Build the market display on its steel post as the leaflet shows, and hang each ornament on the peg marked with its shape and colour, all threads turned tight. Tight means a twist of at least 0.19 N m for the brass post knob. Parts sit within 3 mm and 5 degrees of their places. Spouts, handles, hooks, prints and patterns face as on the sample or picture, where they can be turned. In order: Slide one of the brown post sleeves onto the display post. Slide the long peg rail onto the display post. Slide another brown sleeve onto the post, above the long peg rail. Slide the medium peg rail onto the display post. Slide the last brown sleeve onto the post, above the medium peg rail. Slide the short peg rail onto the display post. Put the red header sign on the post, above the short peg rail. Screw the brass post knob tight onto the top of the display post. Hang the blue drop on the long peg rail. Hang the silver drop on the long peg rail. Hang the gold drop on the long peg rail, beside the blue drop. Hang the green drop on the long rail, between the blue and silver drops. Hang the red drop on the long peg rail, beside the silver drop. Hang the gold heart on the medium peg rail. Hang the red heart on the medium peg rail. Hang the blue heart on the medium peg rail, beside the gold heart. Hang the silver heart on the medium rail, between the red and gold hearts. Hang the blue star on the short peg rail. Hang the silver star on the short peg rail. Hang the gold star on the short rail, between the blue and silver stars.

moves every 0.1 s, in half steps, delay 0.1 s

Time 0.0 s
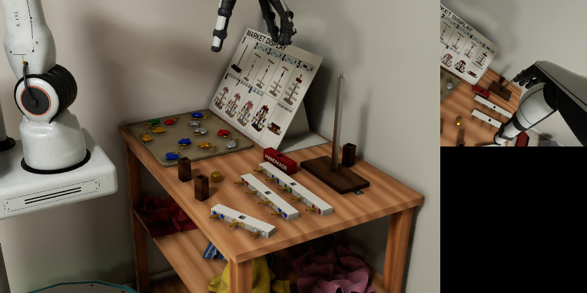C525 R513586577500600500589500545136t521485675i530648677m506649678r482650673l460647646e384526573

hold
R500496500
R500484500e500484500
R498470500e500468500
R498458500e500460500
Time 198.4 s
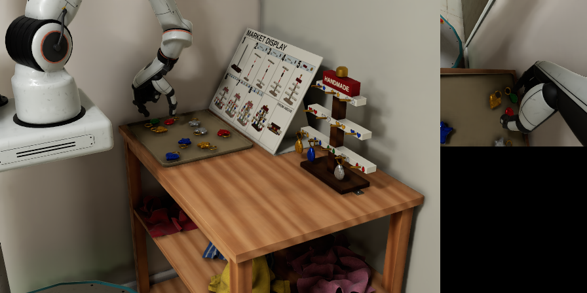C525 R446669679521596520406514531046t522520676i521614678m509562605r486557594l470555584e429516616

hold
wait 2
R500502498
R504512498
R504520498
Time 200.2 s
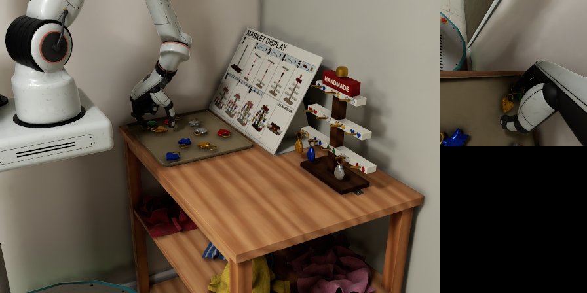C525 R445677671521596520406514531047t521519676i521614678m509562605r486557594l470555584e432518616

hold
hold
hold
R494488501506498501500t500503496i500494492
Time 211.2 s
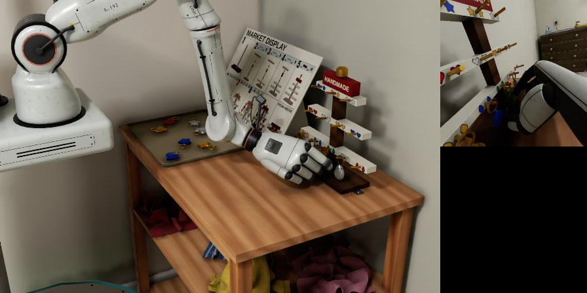C525 R565678590576561522545476414014t525541655i525588657m509563591r485559582l469559574e472551594

Rt499494500i499508500m500499502r500499502l500499502
Rt499494500i499509500m500499507r500498506l501498505
Rt499496500i499507500m500500509r500499506l500499505
Rm499500509r500499504l501498507
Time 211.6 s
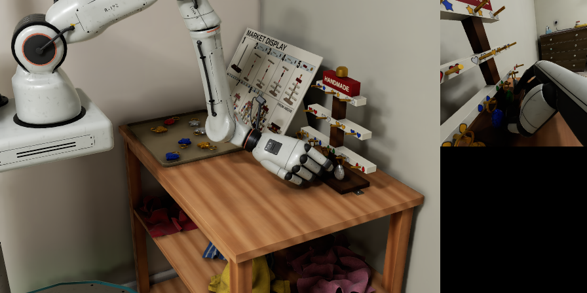C525 R565678590576561522545476414023t524535655i524597657m509562596r486558586l469557577e472551594

Rm499500507r500500503l501499505
Rt500501500r500500503l501498504
Rt500501500m500500503r500500503l501500502
Rr500500503
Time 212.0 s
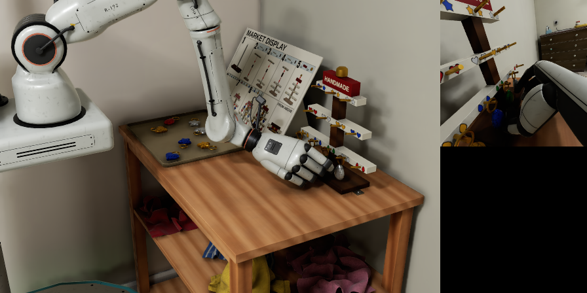C525 R565678590576561523545476414024t524534655i524599657m508562604r486558591l470555584e472551594

R496496498r500500503l501500501
R488494495
R479492490498498500500
R475492490496494502500
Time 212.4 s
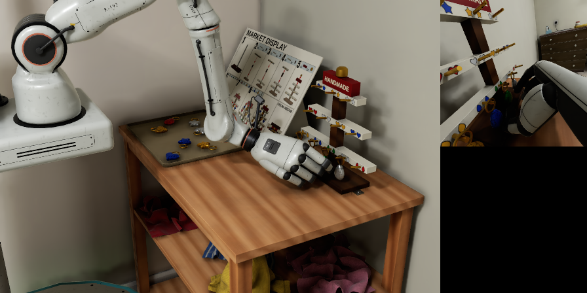C525 R563677589576561523545475414024t524535655i524599657m509562605r486557593l470555585e472550594

R473492490496488506500
R468490495491476507500
R462490499485466509500
R455490506483460511500
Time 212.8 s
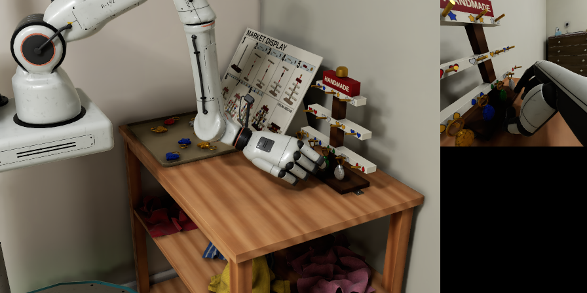C525 R557676588570566528557473422024t524535655i524599657m509562605r486557593l470555585e471546590

R450490518481454510500
R449492528481450506500
R449494534482448504500
R449494538484448503500
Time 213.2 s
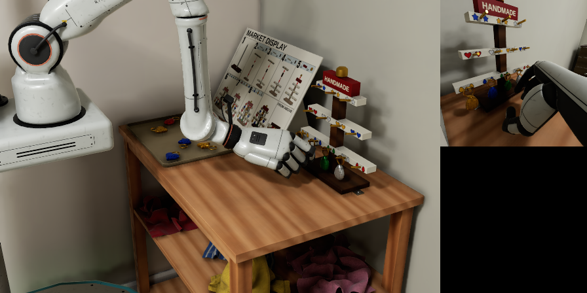C525 R544675594552576540583467455024t524535655i524599657m509562605r486557593l470555585e468538578

R448492544484448499500
R450494546486450497500
R450494548488448497500
R447494552488448495500
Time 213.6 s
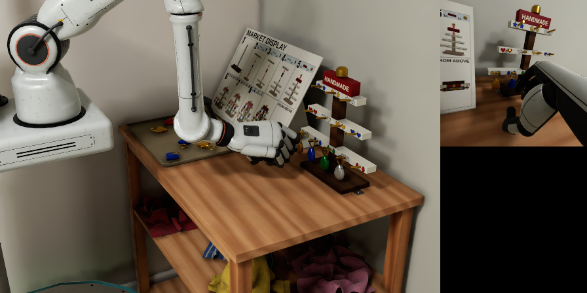C525 R534674603538580546592463488024t524535655i524599657m509562605r486557593l470555585e467535574

R449494552489448493500
R449494556491448491500
R449494556491448491500
R449492556491448489500
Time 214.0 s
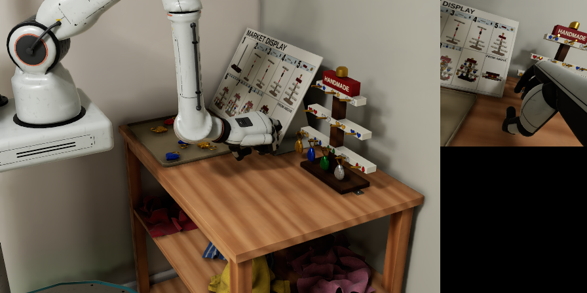C525 R522673616524583551587458526024t524535655i524599657m509562605r486557593l470555585e466534571

R451492556493448489500
R451492556493450489500
R449492558493450487500
R451492558493450485500
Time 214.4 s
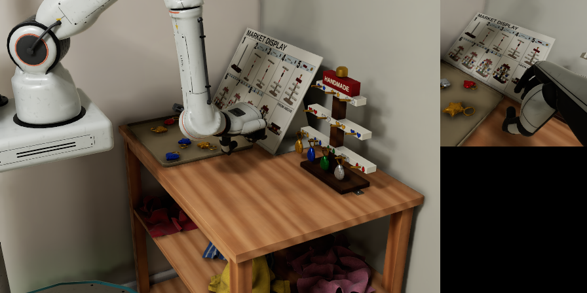C525 R509672630511585551563454563024t524535655i524599657m509562605r486557593l470555585e465532573

R451492558495450488500
R451492558495448488500
R451492558493448485500
R451492558493450485500
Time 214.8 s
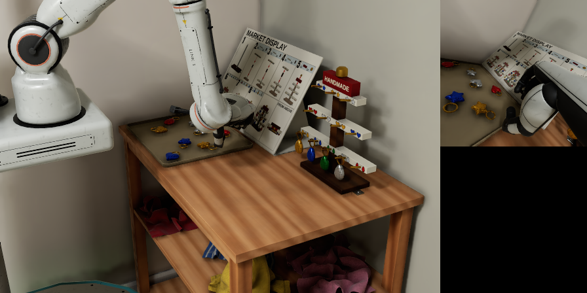C525 R498670642501587548530453583024t524535655i524599657m509562605r486557593l470555585e464531579

R451490558493450485500
R451490560495450484500
R449490560495450484500
R449492560493450485500
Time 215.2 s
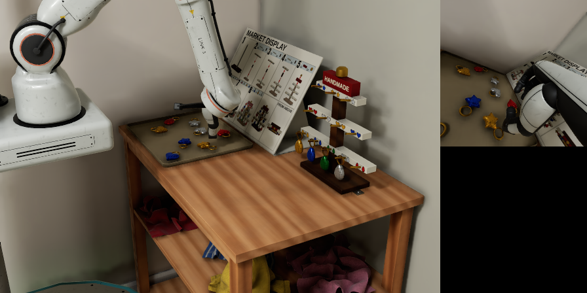C525 R487669655495590543492457590024t524535655i524599657m509562605r486557593l470555585e461530589

R449490558493452485500
R449490560493452485500
R447490560493450483500
R445494561491452483500
